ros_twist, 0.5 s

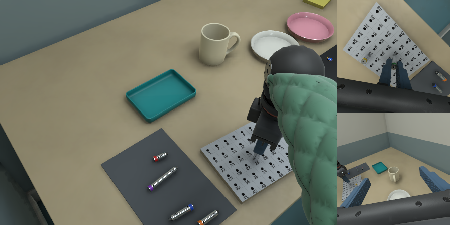R 705 -95 328, 64 71 -29, 76 -64 9, 110. L 597 359 74, 1 0 -100, -27 96 0, 12. Camera 497 758 627, 42 -46 -78, -73 -68 1

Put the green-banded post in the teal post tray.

right_twist: {linear: {x: 0.000, y: 0.000, z: 0.000}, angular: {x: 0.00, y: 0.00, z: 0.00}}
right_gripper: {position: 0.110}
left_twist: {linear: {x: 0.000, y: 0.000, z: 0.000}, angular: {x: -0.01, y: 0.01, z: 2.01}}
left_gripper: {position: 0.000}
